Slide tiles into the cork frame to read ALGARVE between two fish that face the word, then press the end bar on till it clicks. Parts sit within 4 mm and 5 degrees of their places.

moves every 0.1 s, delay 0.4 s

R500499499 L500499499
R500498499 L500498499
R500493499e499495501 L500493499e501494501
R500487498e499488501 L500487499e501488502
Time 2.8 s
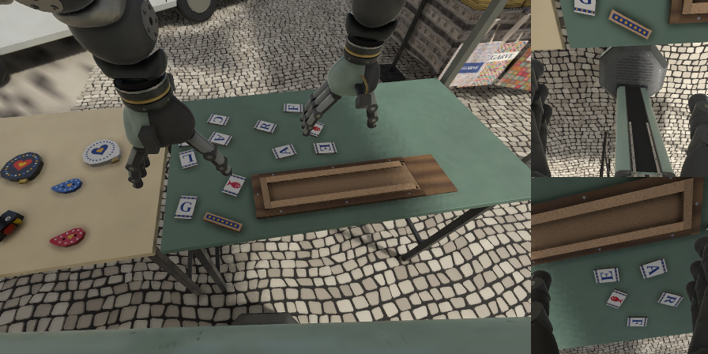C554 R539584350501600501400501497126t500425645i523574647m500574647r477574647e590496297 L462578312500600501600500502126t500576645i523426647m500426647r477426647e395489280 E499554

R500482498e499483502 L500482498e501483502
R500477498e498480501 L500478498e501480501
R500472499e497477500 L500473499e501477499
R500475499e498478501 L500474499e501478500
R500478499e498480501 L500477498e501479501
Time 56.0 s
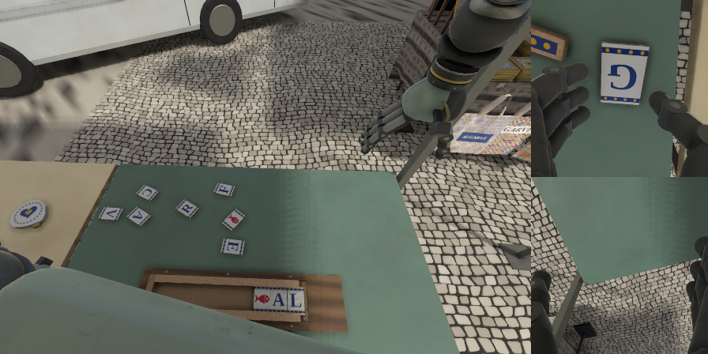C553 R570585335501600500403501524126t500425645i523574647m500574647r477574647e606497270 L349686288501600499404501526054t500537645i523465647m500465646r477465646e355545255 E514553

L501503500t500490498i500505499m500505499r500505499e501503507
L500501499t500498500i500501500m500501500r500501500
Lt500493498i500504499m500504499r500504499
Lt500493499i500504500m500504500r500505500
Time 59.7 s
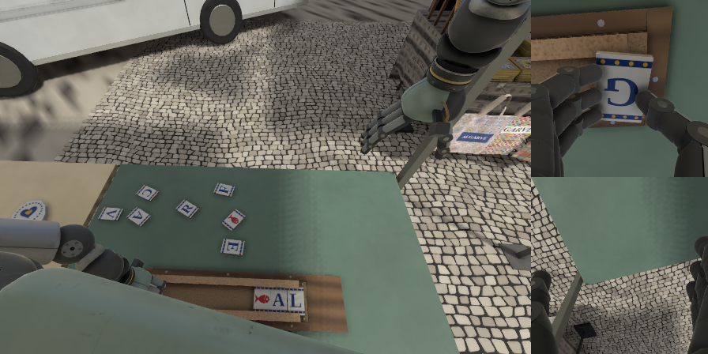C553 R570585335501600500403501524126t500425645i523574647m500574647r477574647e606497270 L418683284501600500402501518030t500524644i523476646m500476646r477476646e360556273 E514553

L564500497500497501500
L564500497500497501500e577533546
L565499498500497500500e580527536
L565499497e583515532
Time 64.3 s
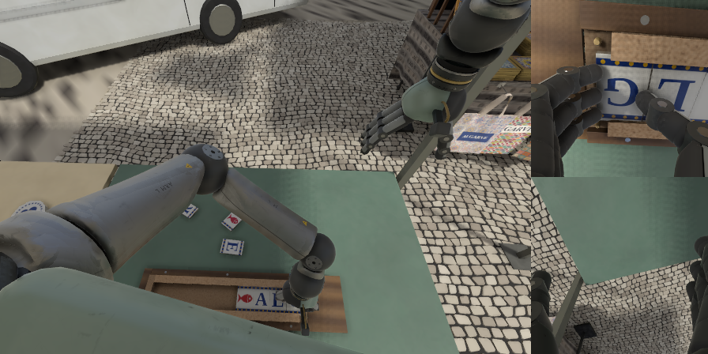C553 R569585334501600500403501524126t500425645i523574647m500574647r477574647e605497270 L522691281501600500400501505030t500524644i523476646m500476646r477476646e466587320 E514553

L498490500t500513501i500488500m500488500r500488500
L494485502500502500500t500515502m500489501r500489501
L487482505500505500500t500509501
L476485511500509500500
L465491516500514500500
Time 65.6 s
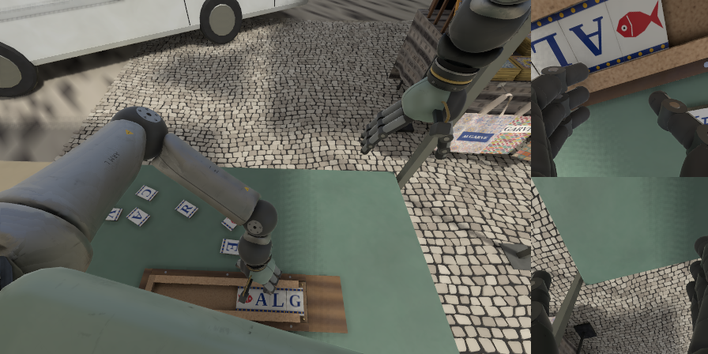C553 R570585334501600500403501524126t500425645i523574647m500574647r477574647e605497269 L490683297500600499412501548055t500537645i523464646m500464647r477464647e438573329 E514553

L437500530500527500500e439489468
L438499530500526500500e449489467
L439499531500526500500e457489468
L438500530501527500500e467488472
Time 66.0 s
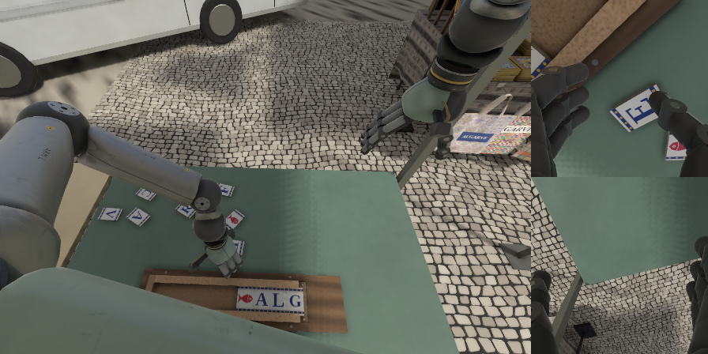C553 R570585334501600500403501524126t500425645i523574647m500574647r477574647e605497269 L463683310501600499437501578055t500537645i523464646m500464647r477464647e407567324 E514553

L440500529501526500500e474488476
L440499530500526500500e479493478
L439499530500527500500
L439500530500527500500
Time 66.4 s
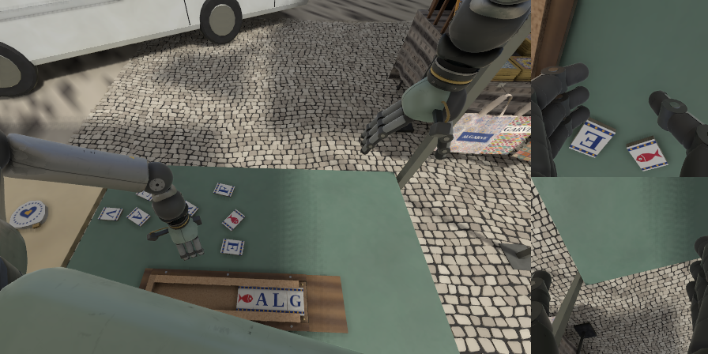C553 R570585334501600500403501524126t500425645i523574647m500574647r477574647e606497270 L436683325500600499472501596055t500537645i523464646m500464647r477464647e383562309 E514553

L441499529501525500500
L443499528501524500500
L452499524501521500500
L461498519501518500500
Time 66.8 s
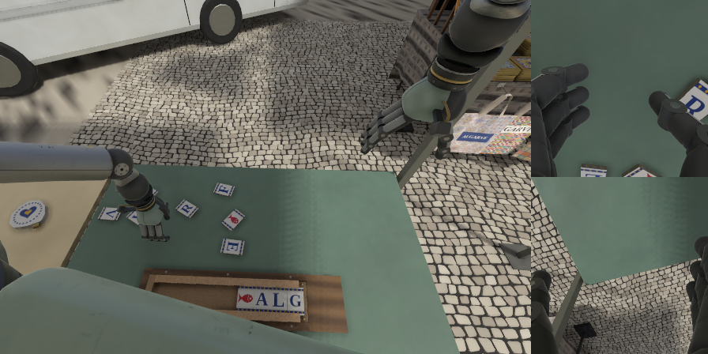C553 R570585334501600500403501524126t500425645i523574647m500574647r477574647e606497270 L408683338500600499511501599055t500537645i523464646m500464647r477464647e373558299 E514553

L474498512500512501500
L485499507500507501500
L494499503
hold
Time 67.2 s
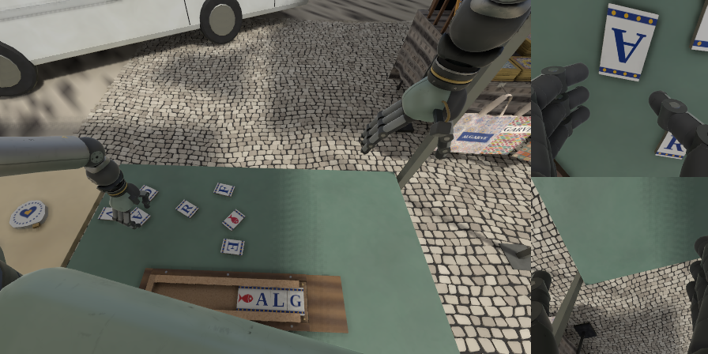C553 R570585334501600500403501524126t500425645i523574647m500574647r477574647e606497270 L385683350500600499543501590055t500537645i523464646m500464647r477464647e372557298 E514553

hold
hold
hold
hold
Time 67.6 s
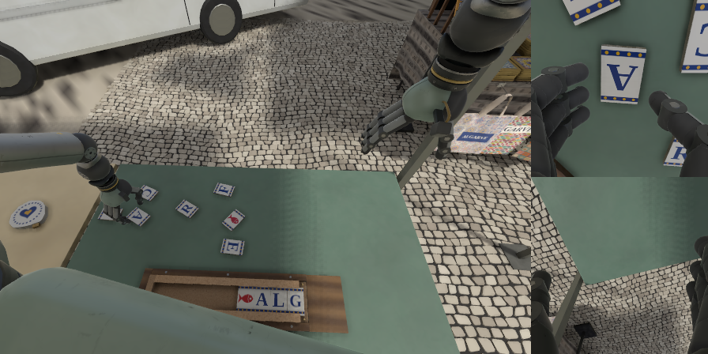C553 R570585334501600500403501524126t500425645i523574647m500574647r477574647e606497269 L379683353500600499551501586055t500537645i523464646m500464647r477464647e374557299 E514553

L503499498
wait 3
L501506498t500497500i500503500m500504500r500504500
L501513499t500495500i500505500m500505500r500505500
L500515499m500505500r500505500
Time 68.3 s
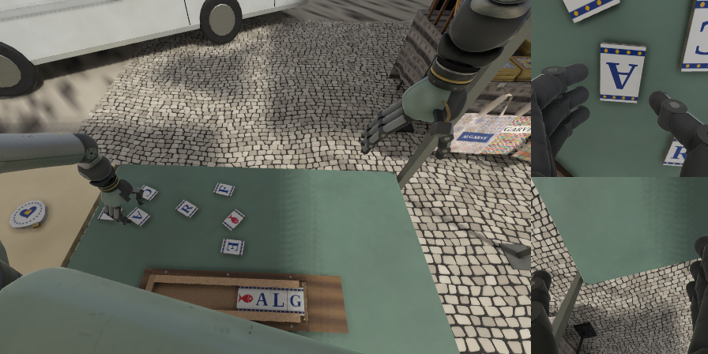C553 R570585334501600500403501524126t500425645i523574647m500574647r477574647e606497269 L380683353499600499551501586055t500537645i523464646m500464647r477464647e374557299 E514553

L501514499t500495500i500505500m500505500r500505500
L500511499t500495500i500504500m500505500r500505500
L501508499i500504500m500504500
L501505499t500494499m500504499r500504499
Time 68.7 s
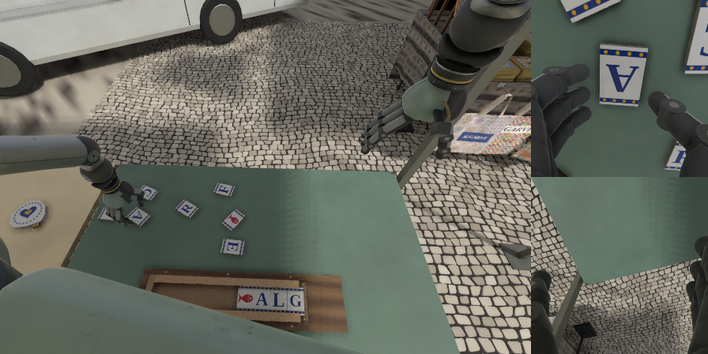C553 R570585334501600500403501524126t500425645i523574647m500574647r477574647e606497270 L380686353499600499551501586051t500535645i523466646m500466647r477467647e375559301 E514553

L500503498t500499500i500500501m500501500r500501500
Lt500497499i500501500m500502499r500502499
Lt500500501i500501500m500500501r500500501
hold
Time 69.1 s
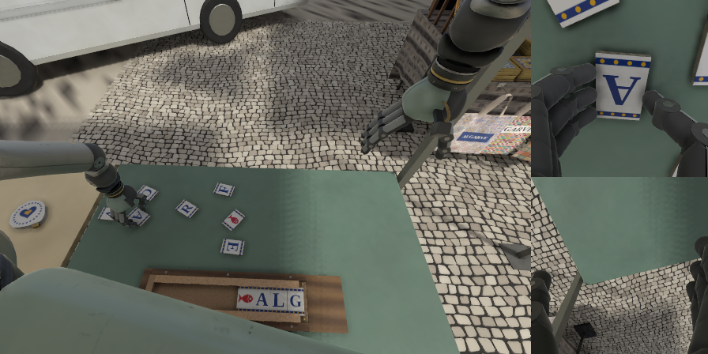C553 R570585334501600500403501524126t500425645i523574647m500574647r477574647e606497269 L380692353500600499551501586040t500530645i523471646m500472647r477472647e377562302 E514553

L501500499
Lt500498500i500502500m500502500r500502500
Lt500495500i500505500m500505500r500505500
Lt500494500
Li500505500
Lt500490497i500504499m500505499r500505499
Lt500482493i500508497m500509497r500509497
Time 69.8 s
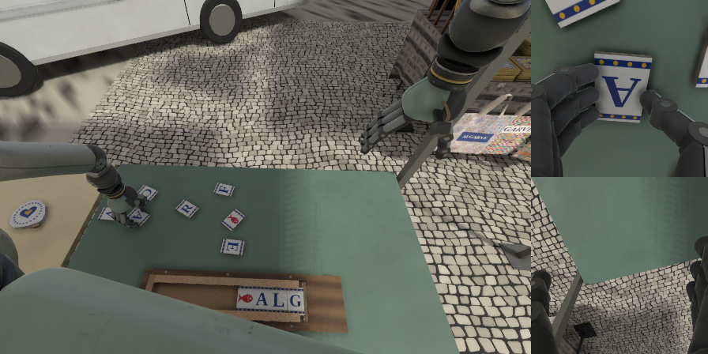C553 R570585334501600500403501524126t500425645i523574647m500574647r477574647e606497270 L379692353500600499551501586037t500528645i523473646m500474647r477474647e377563303 E514553

Lt500482493i500508497m500509497r500510497
Lt500485494i500507498m500508497r500508497
L500499498
L500496498t500486495
L500493499t500484495
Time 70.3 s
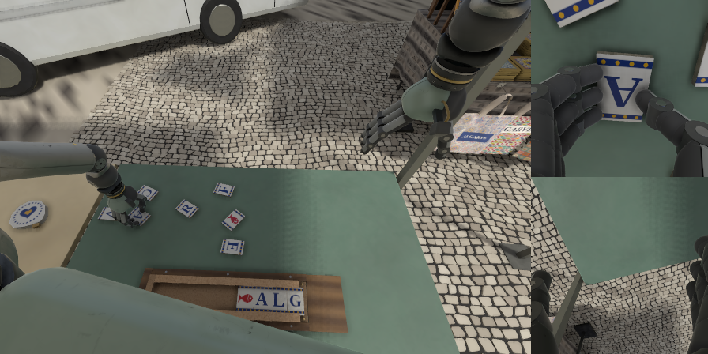C553 R570585334501600500403501524126t500425645i523574647m500574647r477574647e605497270 L380692353500600499551501586030t500524645i523476646m500476647r477477647e377563303 E514553

L501493499t500483494i500508498m500509498r500509498
Lm500509497r500509497
hold
hold
L501495499
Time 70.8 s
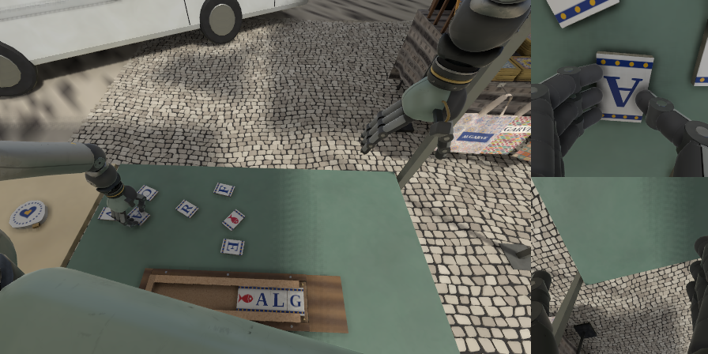C553 R570585334501600500403501524126t500425645i523574647m500574647r477574647e606497269 L380691353500600499551501586030t500524645i523476646m500476647r477476647e377562302 E514553

L501490499
L505484497500498500500
L512480493500495500500
L523483489500491500500
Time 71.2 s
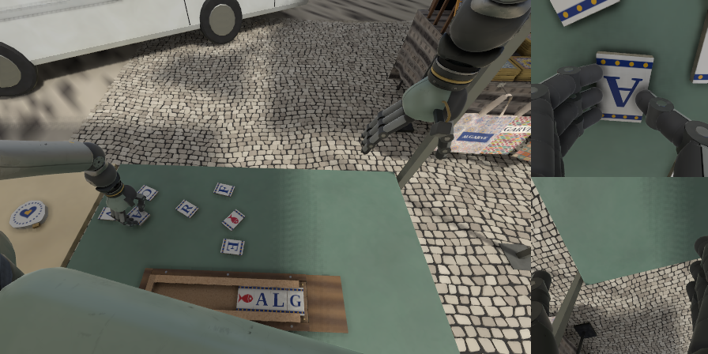C553 R570584334501600500403501524126t500425645i523574647m500574647r477574647e606497269 L380691353500600499551501586030t500524645i523476646m500476647r477476647e377562302 E514553

L533490484500488500500
L545495480500484500500
L551498476500480500500
L556499474500478501500
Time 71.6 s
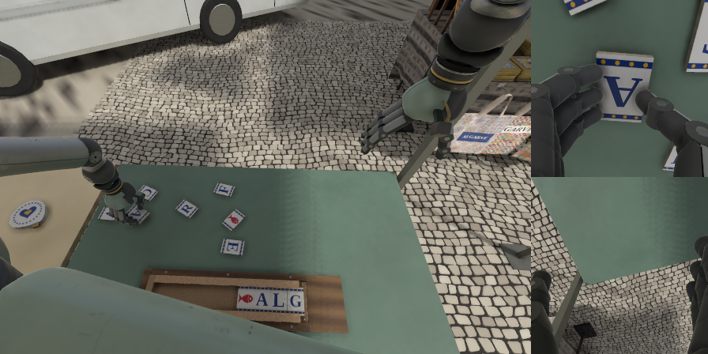C553 R570585334501600500403501524126t500425645i523574647m500574647r477574647e606497269 L382685352500600499548501588030t500524645i523476646m500476647r477476647e374558299 E514553

L558499473500477501500
L559498473500477500500
L558498472500477500500e517509518
L558499472500477500500e521511521
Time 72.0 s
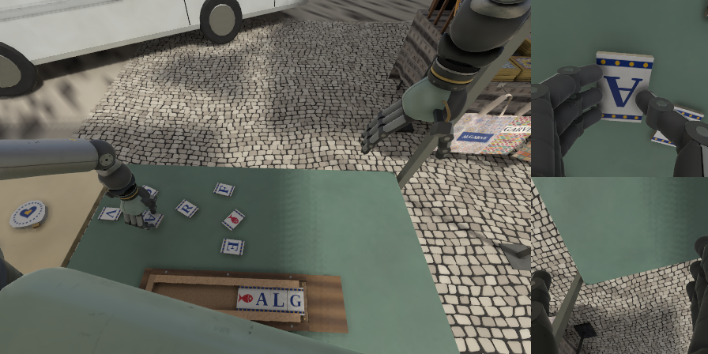C553 R570585334501600500403501524126t500425645i523574647m500574647r477574647e606497270 L400682344500600499526501597030t500524645i523476646m500476647r477476646e372558297 E514553

L559499473500477500500e526513524
L558499473499477500500e529516524
L558499473500476500500e536519525
L557499473500477500500e539520524
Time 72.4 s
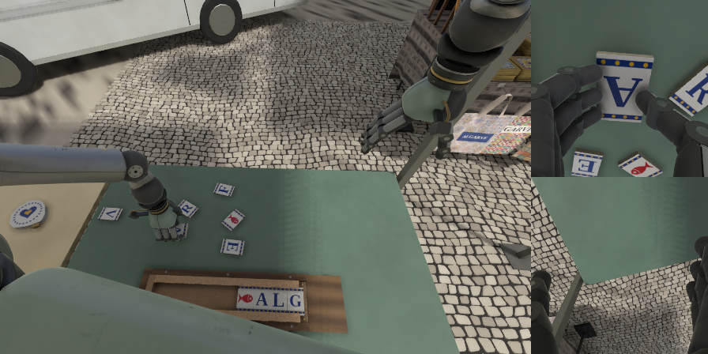C553 R570585334501600500403501524126t500425645i523574647m500574647r477574647e606497270 L425682332499600499492501600030t500524645i523476646m500476647r477476646e377562302 E514553

L558499473500477500500e545522523
L557499474500477500500e549521521
L558499473500477500500
L559500473500476500500
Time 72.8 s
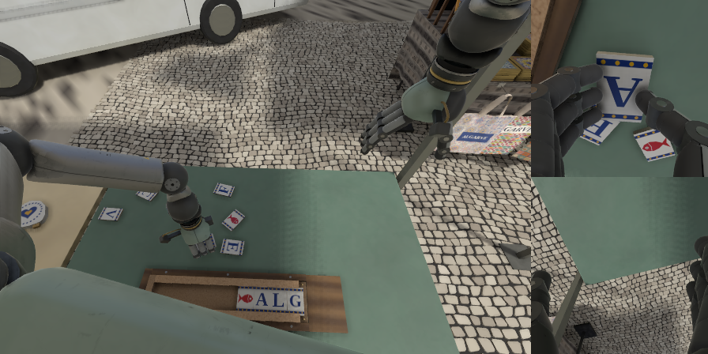C553 R570585334501600500403501524126t500425645i523574647m500574647r477574647e605497270 L451683320500600499458501591030t500524645i523476646m500476647r477476646e389569312 E514553

L557500474500476500500
L559499472500476500500e567513509
L558499473500477500500e573500509
L557499474500477500500e571499502
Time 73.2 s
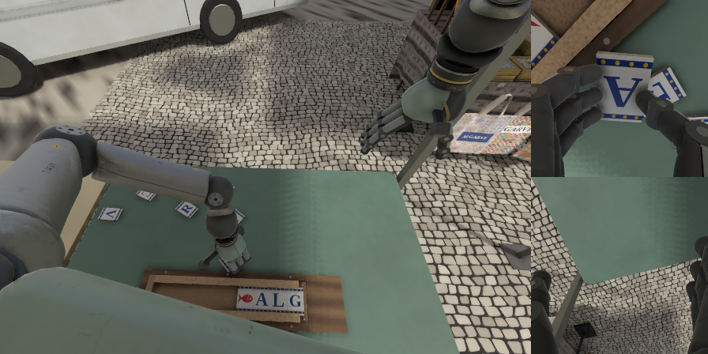C553 R570585334501600500403501524126t500425645i523574647m500574647r477574647e605497270 L477683308501600499430501571030t500524645i523476646m500476647r477476646e410578321 E514553

L556499474500478500500e569498495
L556499473500480500500e569496490
L554500475500482500500e564495485
L545502478500487500500e549500483
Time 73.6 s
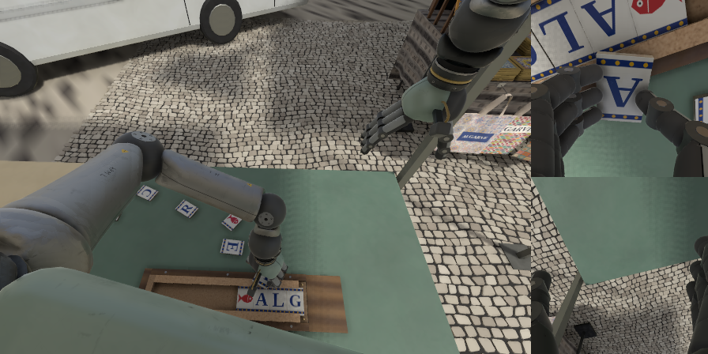C553 R570585334501600500403501524126t500425645i523574647m500574647r477574647e605497270 L502683297501600499409501542030t500524645i523476646m500476647r477476646e439584325 E514553

L536504483500492499500
L523509488500496499500
L512514493
L505514497
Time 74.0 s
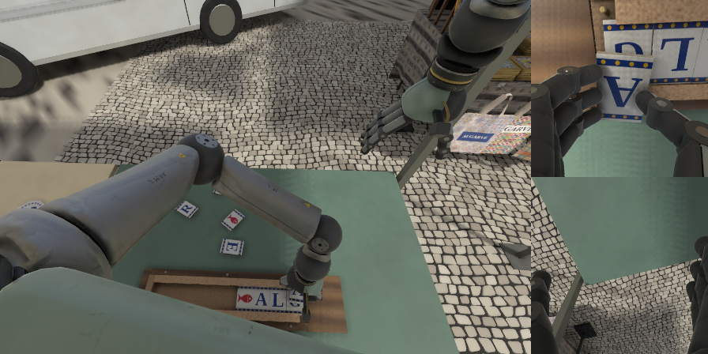C553 R569585334501600500403501524126t500425645i523574647m500574647r477574647e605497270 L527683286500600499401500513030t500524645i523476646m500476647r477476646e468583321 E514553

L501509499
L499504499
hold
L499500499501499500500
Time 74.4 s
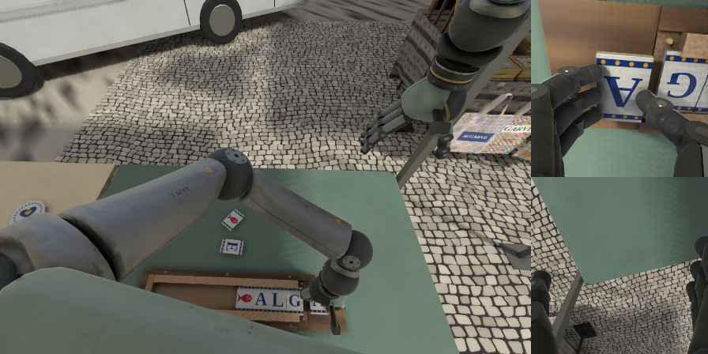C553 R569585334501600500403501524126t500425645i523574647m500574647r477574647e604497270 L538687280501600499400501505030t500524645i523476646m500476647r477476646e479586315 E514553

hold
L498499499500500500500
hold
L494500500
